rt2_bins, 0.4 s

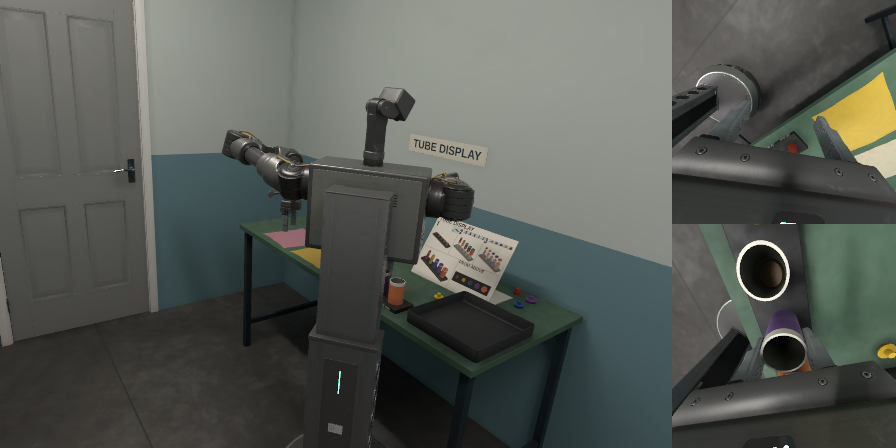R 375 -30 898, 0 0 -100, 79 -62 0, 50. L 431 400 1031, 0 0 -100, 100 1 0, 88. Base. Camera -1347 -240 1636, 93 23 -30, 26 -96 7

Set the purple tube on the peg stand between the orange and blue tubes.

0 128 128 120 128 128 128 148 128 128 128 128 128 128 50 128 128 128
